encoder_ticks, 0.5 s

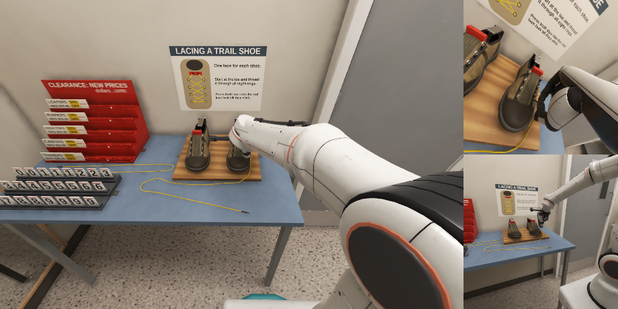R joints -17 -2 116 -62 33 59, 652 100 95, 23 -7 -97, 95 -19 24, 0, tips 24 58 155, 26 75 157, 9 64 89, -15 61 79, -31 59 72. Torso joints 309. Base. Camera 27 158 587, 78 1 -63, 2 -100 0
1856,2031,3373,1346,2423,2719,0,24,58,155,26,75,157,9,64,89,-15,61,79,-31,59,72,309,0,0,2048

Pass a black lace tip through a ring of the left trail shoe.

1804,2055,3353,1258,2507,2776,0,27,76,144,30,57,145,9,64,89,-15,62,79,-31,59,72,309,0,0,2048
